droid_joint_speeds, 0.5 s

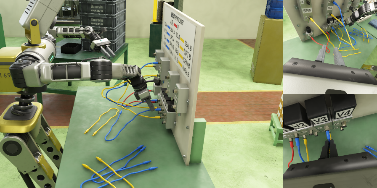R joints 97 13 -113 79 -107 60 74, 581 -33 122, 47 1 -88, 1 -100 0, 4. L joints 87 110 -83 122 -47 45 -48, 380 339 280, 61 -61 -51, -71 -71 0, 26. Torso joints 412. Base. Camera 383 -1331 758, 10 91 -39, 99 -9 3

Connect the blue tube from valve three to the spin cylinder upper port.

[0.00, 0.00, 0.00, 0.00, 0.00, 0.00, 0.00, 0.76, 0.00, 0.00, 0.00, 0.00, 0.00, 0.00, 0.00, 0.77, 0.000, 0.000, 0.000, 0.000]
